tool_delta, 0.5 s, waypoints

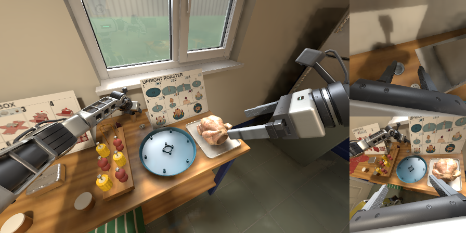R 168 205 213, -59 68 43, 67 11 73, 110. L -247 476 593, 6 82 58, 100 -1 -9, 56. Base. Head 6 41. Camera 556, 0 66 75, 100 0 0

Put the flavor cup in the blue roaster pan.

R500500499 L507488466498499498500 B500500500
